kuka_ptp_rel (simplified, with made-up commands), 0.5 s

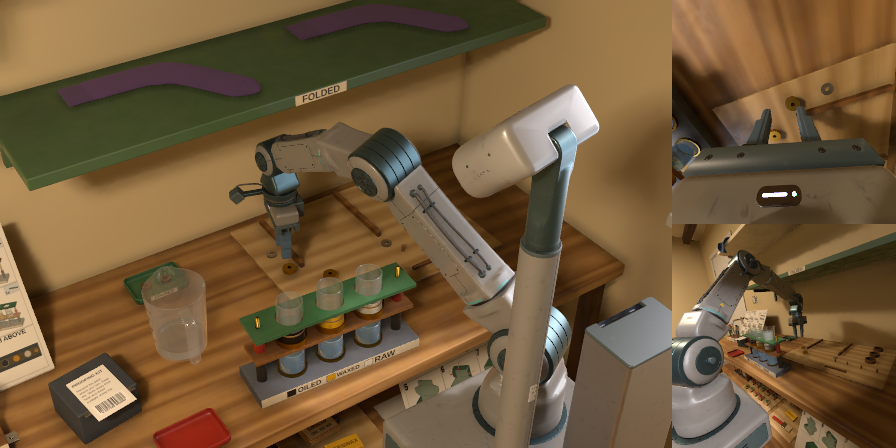R joints -29 43 -22 81 17 60 -72, 634 153 94, -1 0 -100, 97 -25 -1, 36. Torso joints 517. Base. Camera -764 872 1328, 68 -41 -60, -53 -85 -1

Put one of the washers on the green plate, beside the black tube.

PTP_REL {A1 5.43, A2 13.94, A3 -0.20, A4 -19.78, A5 2.74, A6 6.01, A7 1.93}
